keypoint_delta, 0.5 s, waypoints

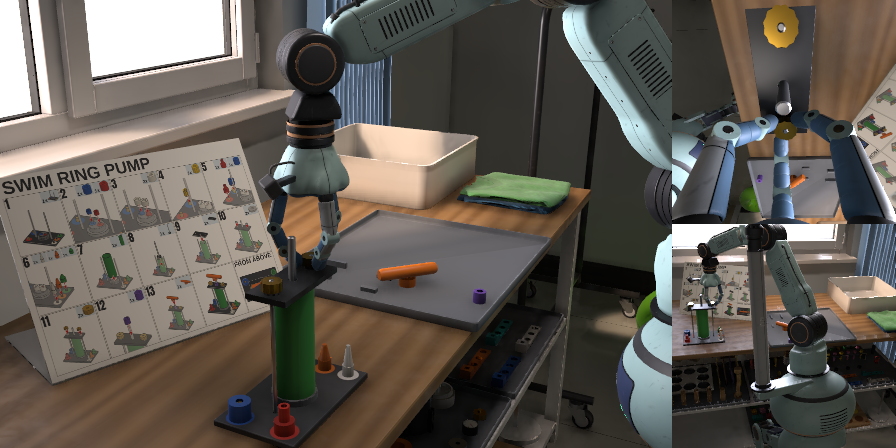R -31 371 962, 0 100 -1, -49 1 87, 20, tips 0 -16 146, 18 8 147, -17 5 145. Base. Camera 565, 0 32 95, 100 0 0

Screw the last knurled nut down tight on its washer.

R500500501514500495485500505t500494500i504502499m498509501 B500500500
